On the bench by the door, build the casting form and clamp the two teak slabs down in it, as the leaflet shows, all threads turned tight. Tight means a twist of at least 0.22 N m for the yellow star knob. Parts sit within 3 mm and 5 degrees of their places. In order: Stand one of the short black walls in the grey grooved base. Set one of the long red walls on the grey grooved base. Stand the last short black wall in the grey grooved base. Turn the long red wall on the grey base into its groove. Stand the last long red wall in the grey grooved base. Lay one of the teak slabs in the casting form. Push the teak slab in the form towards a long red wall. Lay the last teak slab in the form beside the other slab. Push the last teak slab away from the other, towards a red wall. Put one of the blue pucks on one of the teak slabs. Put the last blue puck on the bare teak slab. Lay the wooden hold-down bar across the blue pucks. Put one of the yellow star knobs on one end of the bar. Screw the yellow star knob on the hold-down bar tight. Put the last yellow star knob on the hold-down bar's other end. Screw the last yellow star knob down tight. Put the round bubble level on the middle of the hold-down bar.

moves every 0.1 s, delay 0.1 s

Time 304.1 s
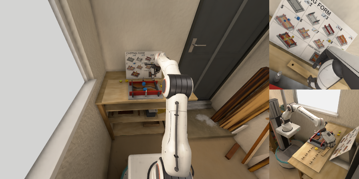C541 R545634452500600500505500600021t521537676i521596678m509562605r486557594l470555585e539557316

hold
R500505499
R500512499
R500515499
R500513499
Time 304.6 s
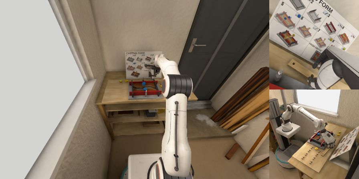C541 R544638452500600499505501600021t521537676i521596678m509562605r486557594l470555585e539558317

R500511499
R501508499
hold
R500500499
R500499502
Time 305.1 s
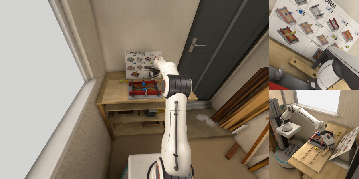C541 R544642453500600499505501600021t521537676i521596678m509562605r486557594l470555585e539558318

R500499504
hold
hold
R500499497
R500499496
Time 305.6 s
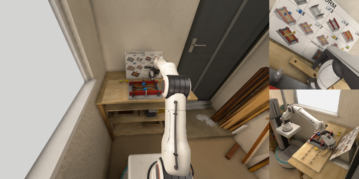C541 R544642453500600499505501600021t521536676i521596678m509562605r486557594l470555585e539559318

hold
Rt500502500i500498500
Rt500504500i500496500
Ri500496500
Rt500504500i500495500
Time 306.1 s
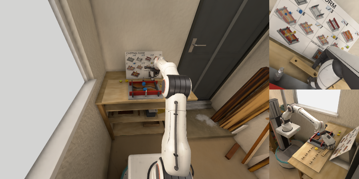C541 R544642453500600499505501600016t521540676i522593678m509562605r486557594l470555585e539559318

Rt500503500i500495500
Rt500499500i500495500
Rt500499500i500499500
Rt500509498i501492497m500500498r500501498l500500498
Rt502519495i503483494m500499495r500500496l500500496
Rt502525493i504477492r500500496l501500496
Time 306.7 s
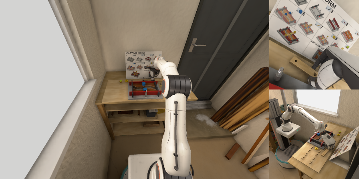C541 R544642453500600499505501600012t521541676i522588677m509562604r486557593l470555584e539559318

Rm500500495r500500496l501501496
Rm500500495r500500496l501501496
Rr500500496
Rm500500496r500501496l500501497
Rm500500496r499501496l500501497
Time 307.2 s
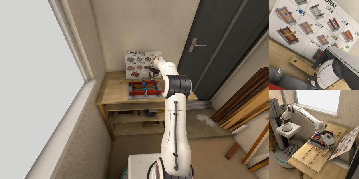C541 R544642453500600499505501600010t521543676i523588677m509561597r486557586l470556577e539559318

R501498499
R500490498m500500496r499501496l500501497
R500480498
R500465498500501500500m500501497r500502497l500501498
R499455497500502500500
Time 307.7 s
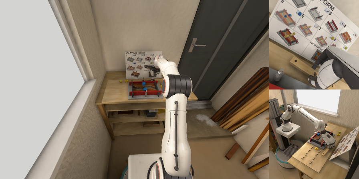C541 R545634453500600499506500600011t521543676i523588677m510562591r486559581l469558573e539557317

R496451493500507500500t503523493m500502498r500502499l500501499
R493456488500512500500
R491472484500516500500
R489487482499518500500
R489497482499519499500
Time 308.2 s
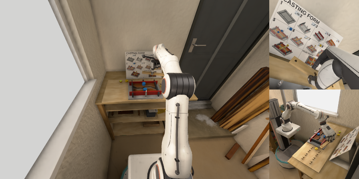C541 R541616448500600501526500597012t522543676i523588677m510564589r486560580l469559572e535550309

R489499482499519499500
R489499482499519499500
R489500481499519499500
R489500482499518500500
R489500482499519500500
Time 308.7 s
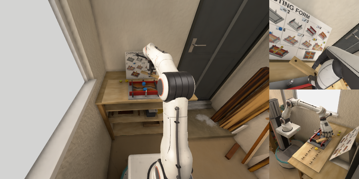C541 R535615438500600501558499581012t522543676i523588677m510564589r486560580l469559572e529547304

R489500482499519499500
R489500481499519499500
R489500481498519500500
R489500482498519500500
R490500482499519499500
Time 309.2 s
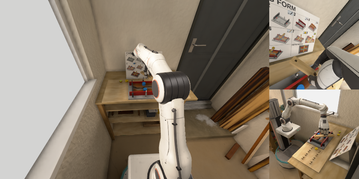C541 R529614428500600501585500553012t522543676i523588677m510564589r486560580l469559572e524547304

R489501481499519499500
R489501482498518500500
R489500482498519500500
R490501482498518500500
R491502483498517500500
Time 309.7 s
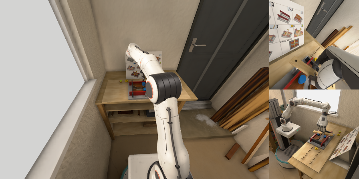C541 R523614419501600501598499520012t522543676i523588677m510564589r486560580l469559572e519550306

R494503487498513500500
R496504491499508500500
R498504495499504500500
hold
hold
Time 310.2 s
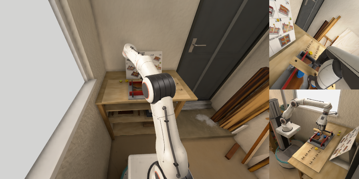C541 R521615415501600500600499506012t522543676i523588677m510564589r486560580l469559572e518552308

hold
hold
hold
R502499499
hold
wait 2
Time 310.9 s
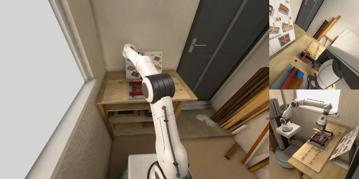C541 R521616415501600500600499506012t522543676i523588677m510564589r486560580l469559572e518552309

R500501499499500501500
R499504499498500501500
R500505499
R500505499
R501504499
R501504499
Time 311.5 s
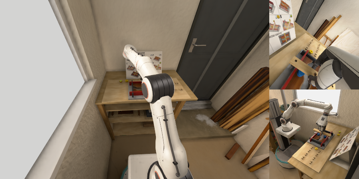C541 R520618415500600498600500506012t522543676i523588677m510564589r486560580l469559572e517553310

Rt504523493i503479493r499501499
hold
hold
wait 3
R500498499
hold
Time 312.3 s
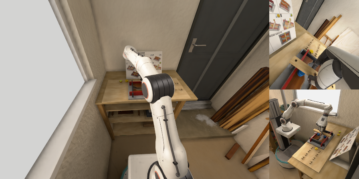C541 R520619415500600498600500506012t522543676i522588677m510564589r485561579l469560572e517553310

hold
hold
R501504499
R501508499
R501511499500501500500
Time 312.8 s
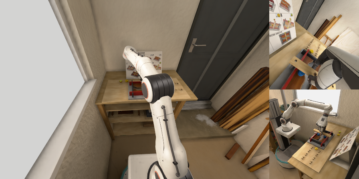C541 R520621415500600498600500506012t522543676i522588677m510564589r485561579l469560572e517553310

R501511499
R501509499
R501506499
hold
hold
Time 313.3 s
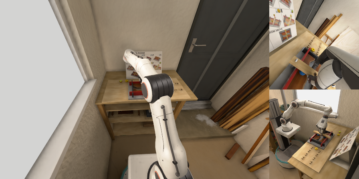C541 R520626415500600498600500505012t522543676i522588677m510564589r485561579l469560572e517553310

hold
Rt502518495i502484495
R500498499t501506499i501494499
R500497499t500499500i500501500
R500495499t500499500i500501500
R500490500500499500500t500498500i500502500
R497483502500497500500t500501500i500499500
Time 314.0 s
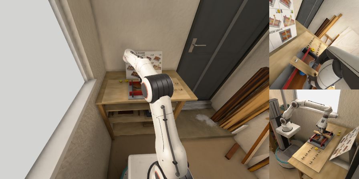C541 R520623415500600498600500506015t522541676i522591678m510564589r485561579l469560572e517553310

R489479508500492500500t500498500i500502500
R481479514500487500500t500494500i499506500m500498507r500498506l501498505
R476487518500484500500i499507500m500499506r500498505l500498504
R473495519501482500500m499499511r500497510l501497508
R472499520501482500500i500502500l500499505
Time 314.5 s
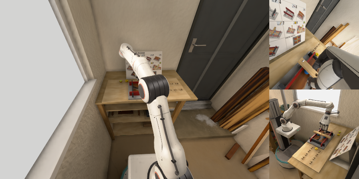C541 R509616423501600497595500530023t522535676i521597678m509562596r485558585l469557577e513556312

R473499520501482501500i500501500m499501506r500500505l500501504
R473499521502482501500m500500503r500500503l501500502
R473499521502482501500m500500503r500500503l501500502
R472499520502481501500m500500503
R473500520501481501500m500500503r500500502l501500502
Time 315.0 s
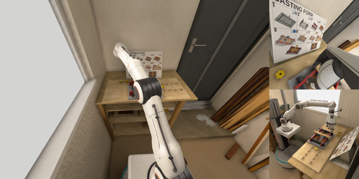C541 R494616435502600498580500560024t522535676i522599678m509562603r485557593l469557582e509562316

R473499520501482502500
R473501521502482502500l501499501
R473506521502482502500l500499501
R474514520502482501500
R480527516502486501500
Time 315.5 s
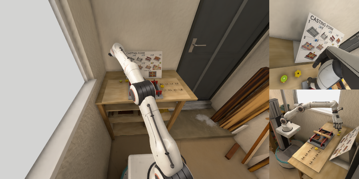C541 R479619446502600498554500584024t522535676i522599678m509562605r486557594l469556584e505571322

R486536510501491502500
R493533505501495502500l501500500
R498523502
R501510500
hold
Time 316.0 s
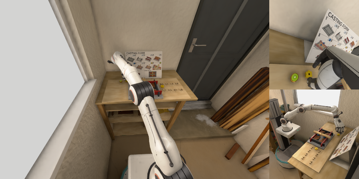C541 R475633449501600499547500588024t522535676i522599678m509562605r486557594l470556584e505571322

hold
hold
R501507498
R501515498500499500500
R501518499
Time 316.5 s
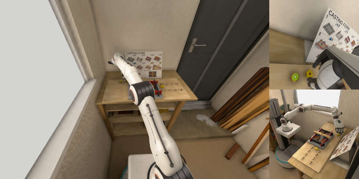C541 R475638449501600499546500589024t522535676i522599678m509562605r486557594l470556584e505571322

R501515499t500502500i500497500
R501510499t500504500i500495500
hold
Rt500503500i500495500
Rt500503500i500495500
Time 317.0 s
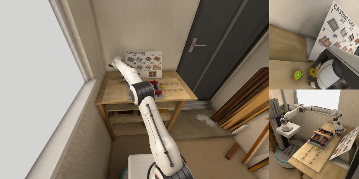C541 R475642449501600499546500589017t522539676i522593678m509562605r486557594l470556584e505571322

R501499499i500495500
Rt500503500i500495500
Rt499503500i500494500
Rt500499500i500498499
Rt500505499i500494498m500500499r500500499l500500499
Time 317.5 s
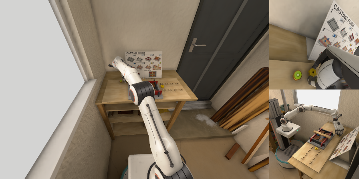C541 R475642449501600499546500589014t521540677i522589679m509562605r486557594l470556584e505571322

Rt501512497i501489496m500500495r500500496l500500496
Rt501516496i502486496l501501496
Rm500500495r500500496l501501496
R501497499t501515496m500500496r500500496l501501496
R501490499m500500496r500501496
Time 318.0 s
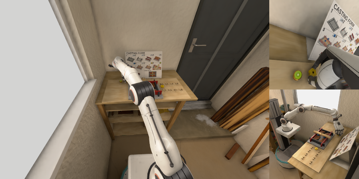C541 R475642449501600499546500589012t521541676i522588678m509562599r486557588l470557579e505571322

R501479498i502486496m500500496r500501496l500501497
R505465494m500500496r500501496l500501497
R509455488m500500496r500501496l500501497
R517458477m500500496r500501496l500501497
R524468468m500500496r500501497
